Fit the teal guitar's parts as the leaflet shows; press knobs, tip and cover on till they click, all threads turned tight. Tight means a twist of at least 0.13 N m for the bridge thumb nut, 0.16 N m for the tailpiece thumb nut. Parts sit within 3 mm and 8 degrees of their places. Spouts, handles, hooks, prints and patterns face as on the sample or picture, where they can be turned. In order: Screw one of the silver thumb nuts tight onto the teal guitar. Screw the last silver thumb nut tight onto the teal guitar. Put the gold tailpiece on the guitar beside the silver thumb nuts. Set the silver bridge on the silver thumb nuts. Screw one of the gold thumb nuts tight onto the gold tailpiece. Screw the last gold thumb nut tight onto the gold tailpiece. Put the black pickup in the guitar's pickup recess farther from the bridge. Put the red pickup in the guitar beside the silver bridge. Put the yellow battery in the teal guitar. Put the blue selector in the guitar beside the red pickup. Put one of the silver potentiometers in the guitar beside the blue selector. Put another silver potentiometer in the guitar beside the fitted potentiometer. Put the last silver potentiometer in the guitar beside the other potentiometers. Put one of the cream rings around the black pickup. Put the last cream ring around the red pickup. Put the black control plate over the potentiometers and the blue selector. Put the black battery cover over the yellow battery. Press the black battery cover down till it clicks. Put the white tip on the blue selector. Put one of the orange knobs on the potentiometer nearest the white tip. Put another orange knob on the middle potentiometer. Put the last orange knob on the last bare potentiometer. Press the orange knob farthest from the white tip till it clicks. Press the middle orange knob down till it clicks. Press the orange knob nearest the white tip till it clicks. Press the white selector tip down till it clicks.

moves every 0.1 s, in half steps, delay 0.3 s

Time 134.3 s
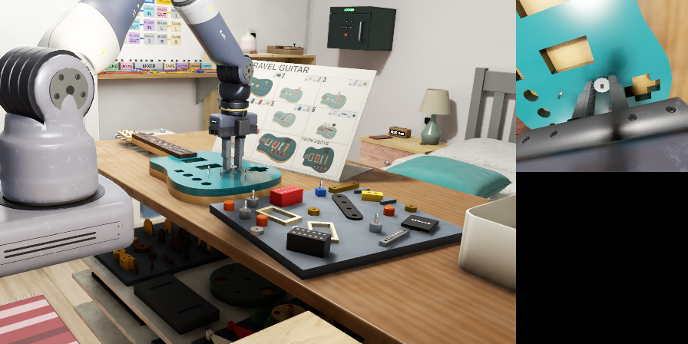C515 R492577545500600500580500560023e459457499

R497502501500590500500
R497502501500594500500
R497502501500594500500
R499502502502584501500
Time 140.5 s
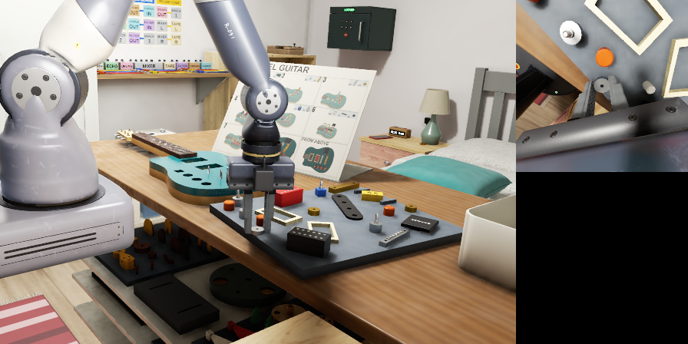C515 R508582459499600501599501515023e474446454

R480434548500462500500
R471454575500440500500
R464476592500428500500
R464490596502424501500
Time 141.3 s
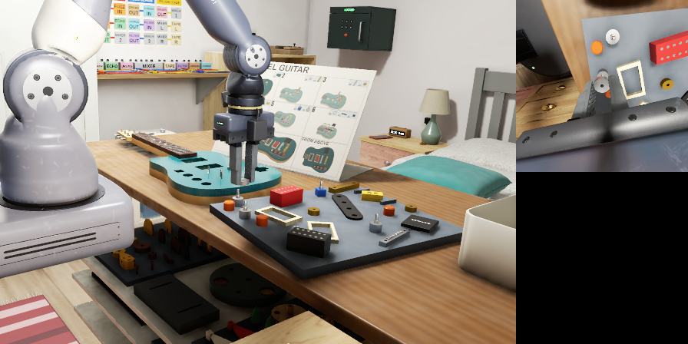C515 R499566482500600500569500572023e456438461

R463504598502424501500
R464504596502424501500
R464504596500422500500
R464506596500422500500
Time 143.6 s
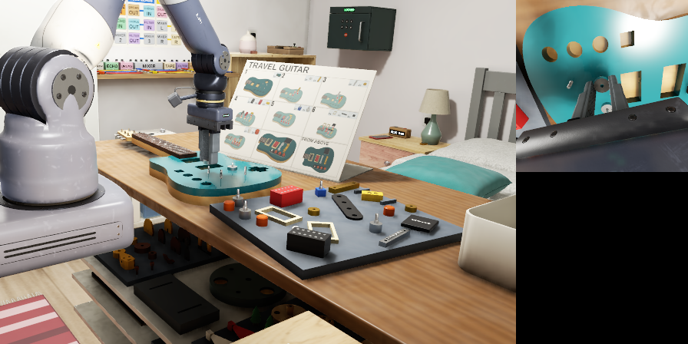C515 R478571535499600501431499572023e451448491

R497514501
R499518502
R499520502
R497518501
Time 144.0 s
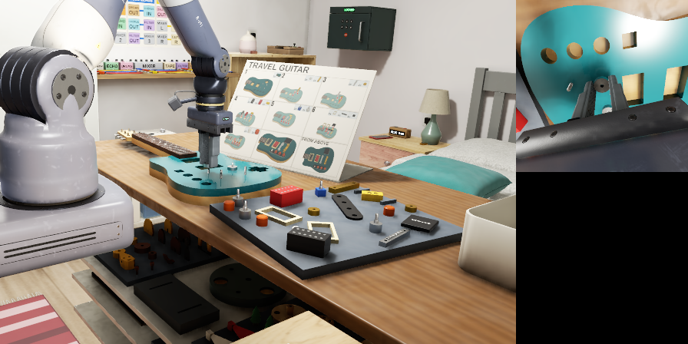C515 R478573534499600501431499572023e452449492

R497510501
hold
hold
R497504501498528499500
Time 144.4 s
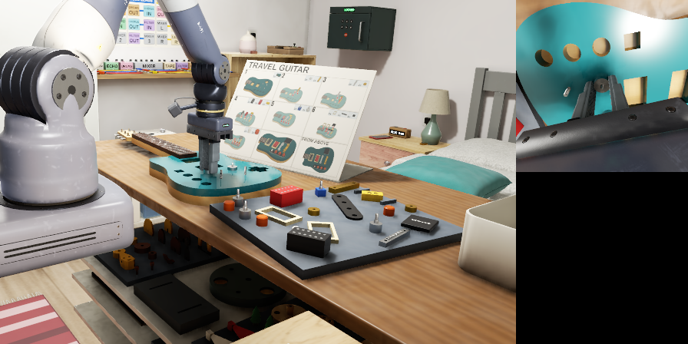C515 R479577534499600501431499572023e453450494

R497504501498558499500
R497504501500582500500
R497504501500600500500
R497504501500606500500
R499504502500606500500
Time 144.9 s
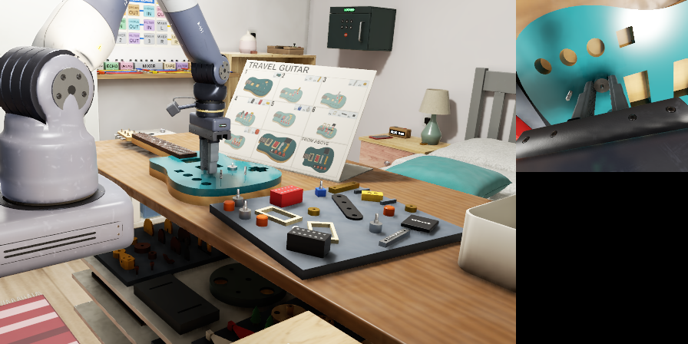C515 R479577534499600500447499585023e453450494

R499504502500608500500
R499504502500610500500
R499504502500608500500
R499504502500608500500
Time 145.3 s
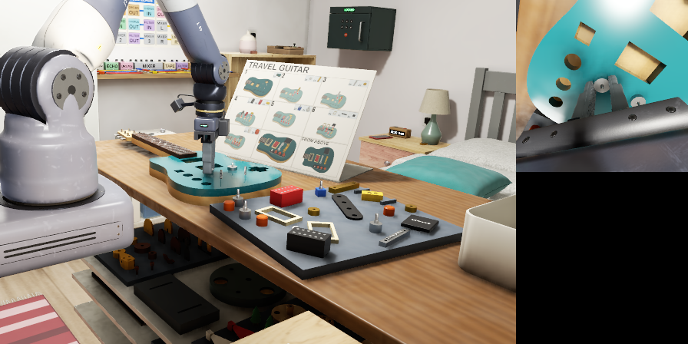C515 R479577535500600500521500598023e453450494

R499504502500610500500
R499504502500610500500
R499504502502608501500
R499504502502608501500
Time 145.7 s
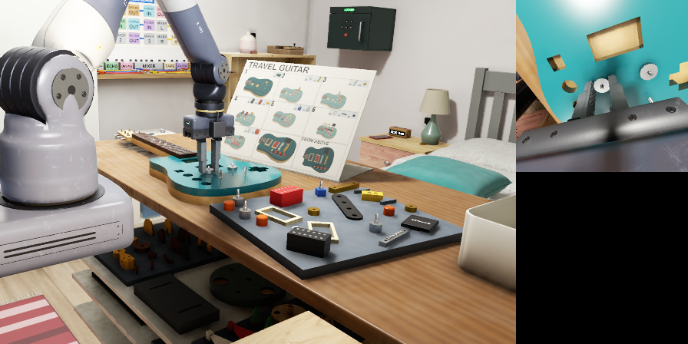C515 R479577535500600500586500551023e453451494

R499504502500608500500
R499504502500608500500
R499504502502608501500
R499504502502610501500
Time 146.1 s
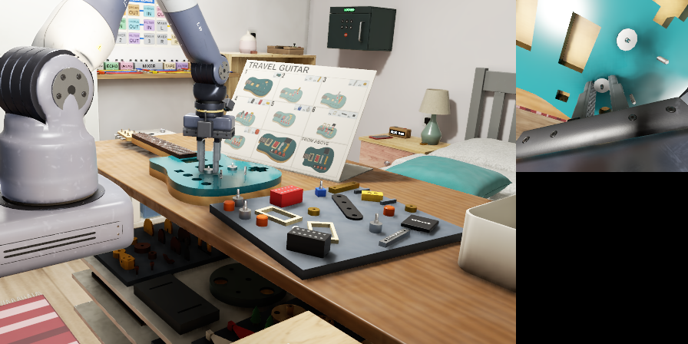C515 R479577535500600500596500472023e453451494

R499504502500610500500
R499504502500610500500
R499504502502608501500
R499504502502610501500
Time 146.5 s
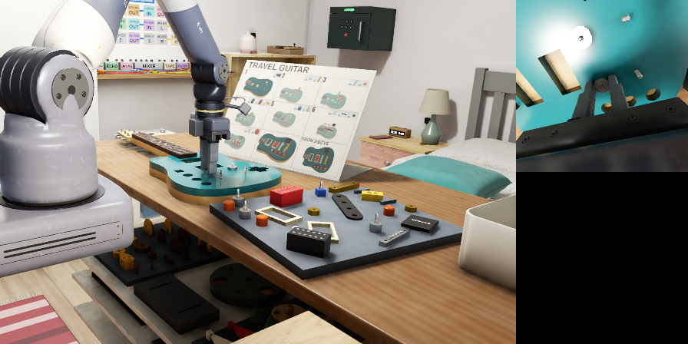C515 R479577535500600500546500411023e453451494

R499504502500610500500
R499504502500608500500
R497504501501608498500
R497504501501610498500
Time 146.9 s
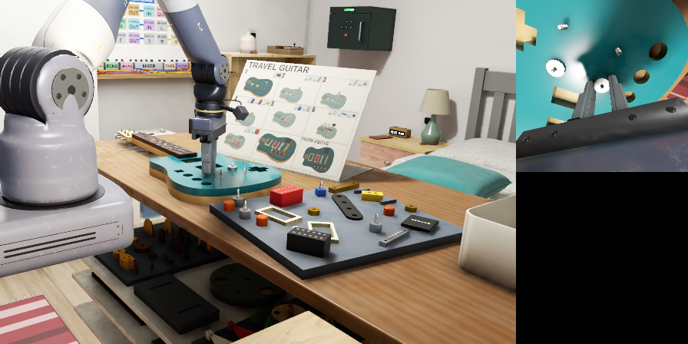C515 R479577534499600500466500406023e453451494

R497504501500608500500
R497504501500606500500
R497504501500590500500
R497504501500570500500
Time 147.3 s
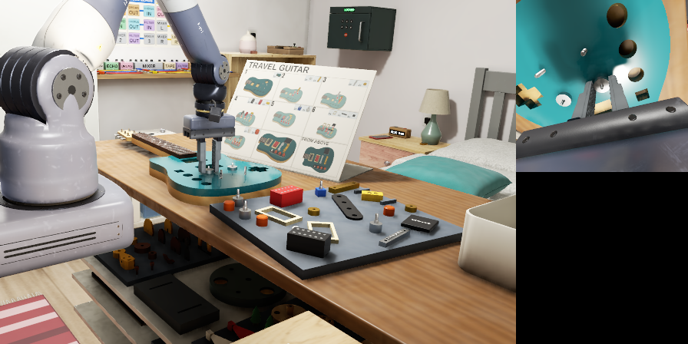C515 R479577534500600500408500460023e453451494

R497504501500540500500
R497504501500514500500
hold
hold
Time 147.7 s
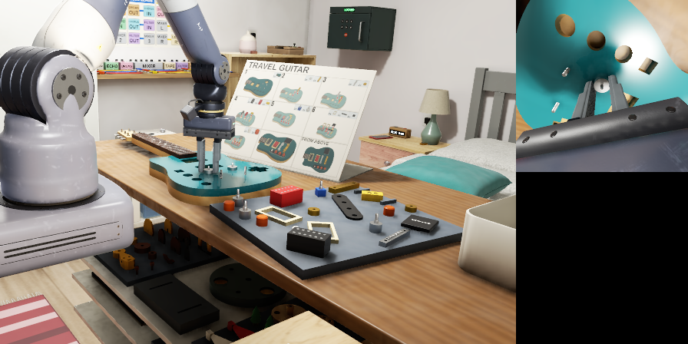C515 R479577534500600500403500525023e453451494

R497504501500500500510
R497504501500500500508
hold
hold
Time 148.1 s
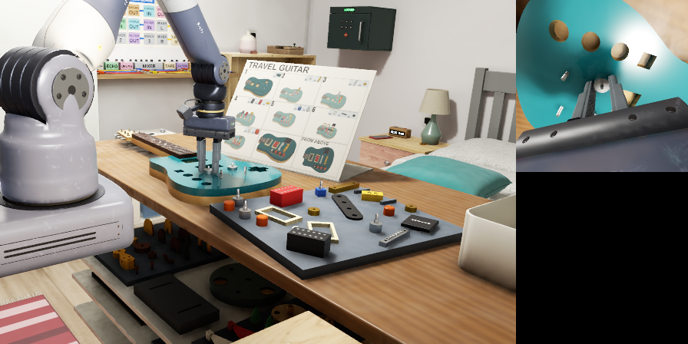C515 R479577534500600500405500531023e453451494

R499500502500486500500
R499500502500460500500
R499500502501432498500
R499500502501410498500
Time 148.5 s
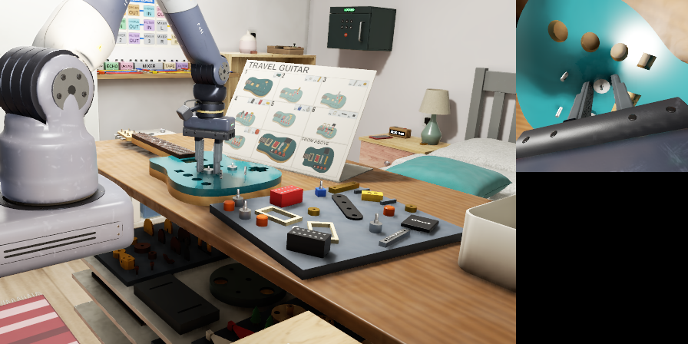C515 R478577534499600500405500531031e453451495

R497500501500398500500
R497502501500394500500
R499502502500394500500
R499502502498394499500
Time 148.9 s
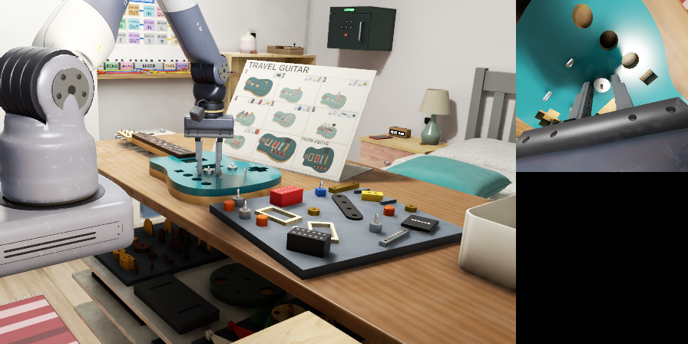C515 R479577535500600500401500484031e453450494

R497502501498394499500
R497502501500394500500
R497502501500392500500
R499502502500394500500
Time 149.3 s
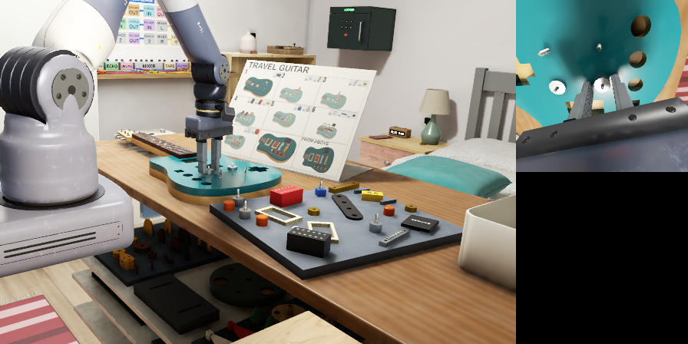C515 R479577535500600500443500418031e453451494

R499502502500394500500
R498502499500392500500
R497502501498392499500
R497502501499394497500
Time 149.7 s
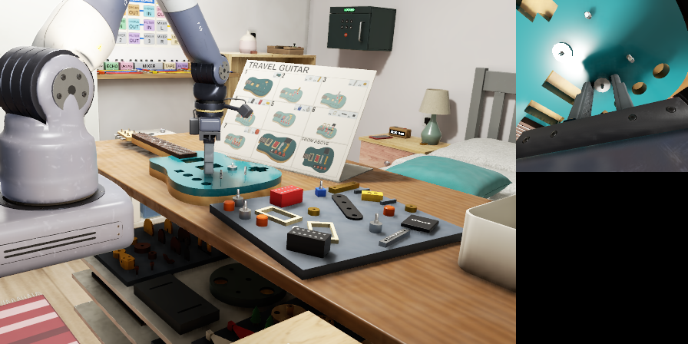C515 R479577535500600500520500402031e453451494

R497502501500394500500
R497502501500394500500
R499502502500394500500
R499502502500394500500
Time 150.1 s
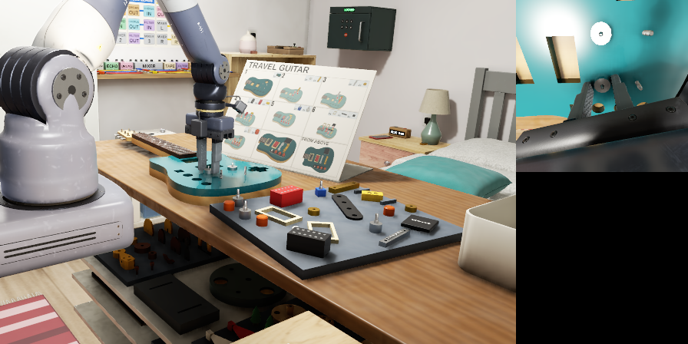C515 R479577535500600500585500448031e453450494

R499502502500392500500
R497502501499394497500
R497502501499392497500
R497502501500392500500
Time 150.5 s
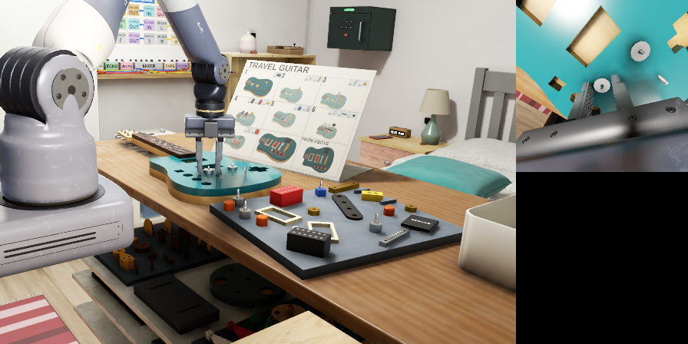C515 R479577535499600500597501526031e453451494

R499502502500392500500
R499502502500392500500
R497502501500394500500
R498502499500392500500
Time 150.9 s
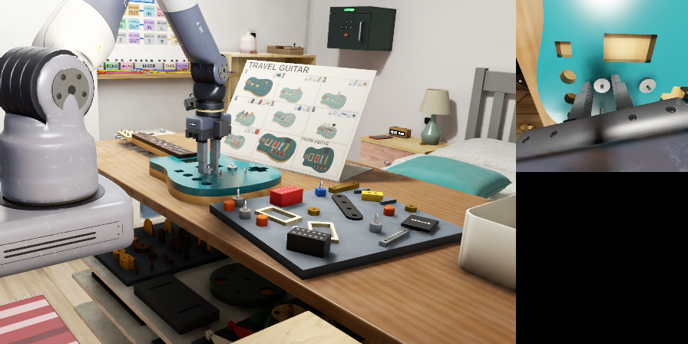C515 R478577535500600500548500588031e453451494

R497502501501404498500
R497502501501422498500
R497502501498446499500
R499502502498478499500
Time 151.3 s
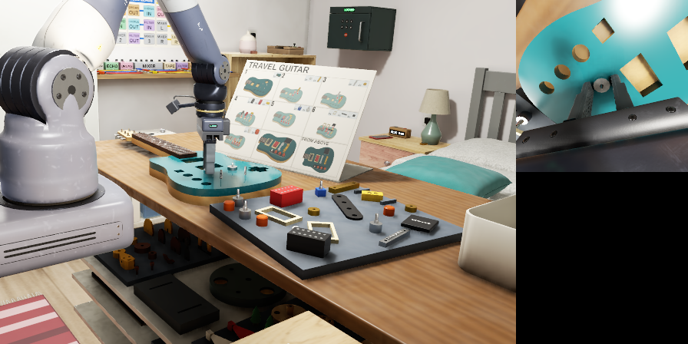C515 R479577535499600500469499595031e453451494

R499502502500494500500
hold
hold
R497502501500502500485
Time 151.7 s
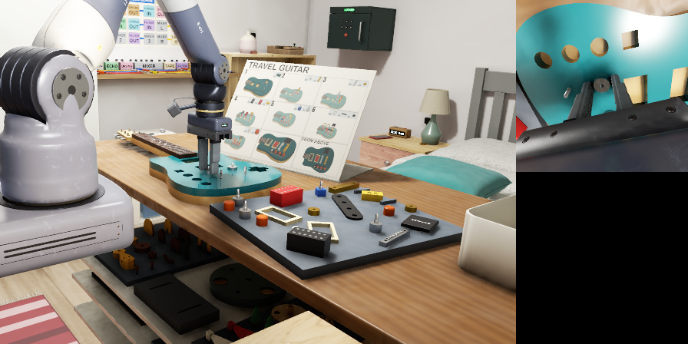C515 R479577535500600500433500575031e453451494

hold
hold
hold
R497500501500514500500
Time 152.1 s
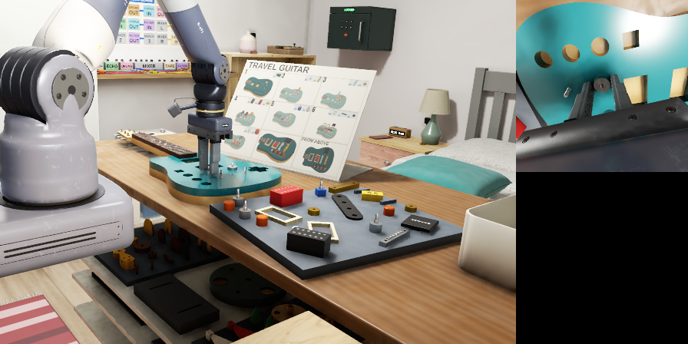C515 R479577535499600500433499575025e453451494

R497500501500540500500
R499500502500568500500
R499500502500590500500
R499500502500602500500
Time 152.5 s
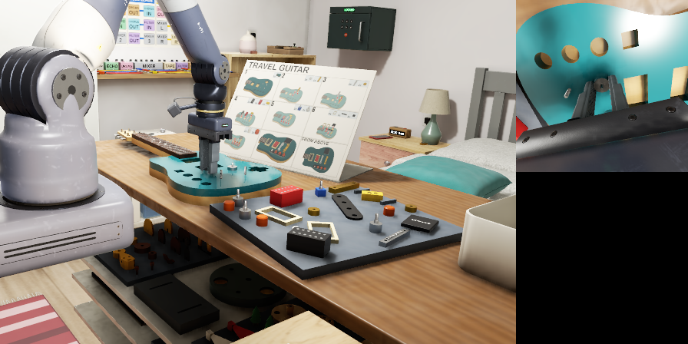C515 R479577535499600500437499577023e453451494

R497500501500606500500
R497500501500606500500
R497500501500606500500
R499500502500606500500
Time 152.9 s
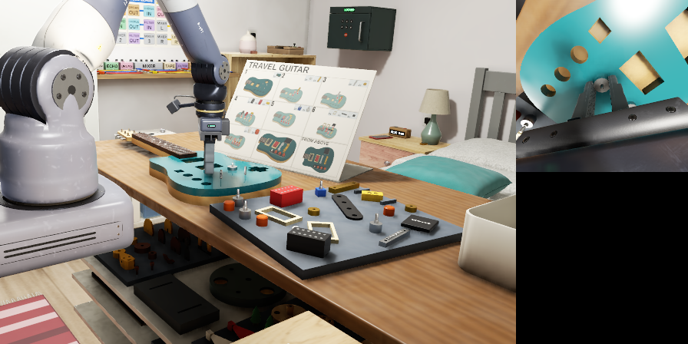C515 R479577535499600500495500600023e453451494

R499500502500606500500
R499500502500606500500
R499500502500606500500
R499500502500608500500
